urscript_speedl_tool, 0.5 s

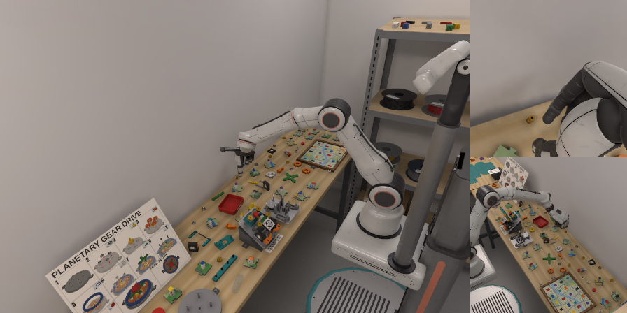R -48 927 1307, -9 100 -2, -5 1 100, 14, tips 21 41 176, 22 91 178, 9 61 105, -14 57 94, -30 56 84. Base. Camera 1004, -4 54 84, 100 8 0

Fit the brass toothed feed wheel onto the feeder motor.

speedl(in_tool([0.006, 0.046, 0.026, 0.01, 0.13, 0.00]), a=5)
rq_move(248)
set_thumb([0.000, 0.000, 0.000])
set_index([0.000, 0.001, 0.000])
set_middle([0.001, 0.002, 0.001])
set_ring([0.000, 0.002, 0.002])
set_little([0.001, 0.000, 0.001])
set_base([0.000, 0.000, 0.000])
